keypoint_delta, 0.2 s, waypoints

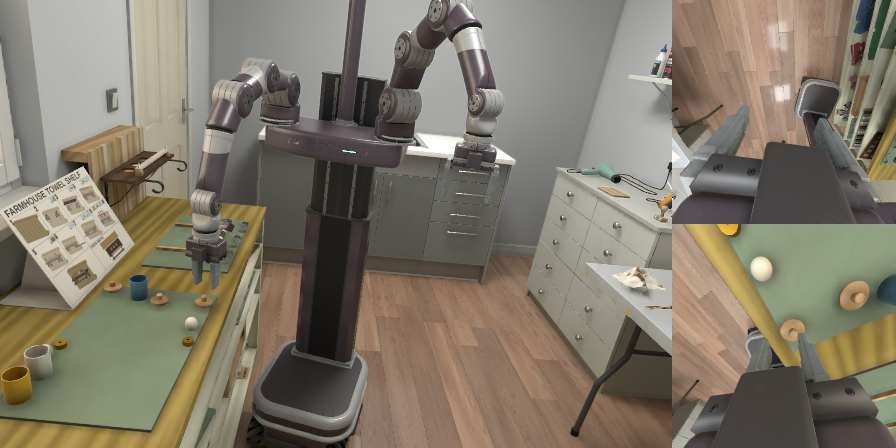R -283 646 1137, 0 100 0, -96 0 29, 40. L 359 335 1132, 0 100 0, -97 0 25, 94. Base. Camera 739, 4 37 93, 99 -10 0

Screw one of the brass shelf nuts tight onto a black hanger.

R500500501 L500499502500501499500501499 B504501500
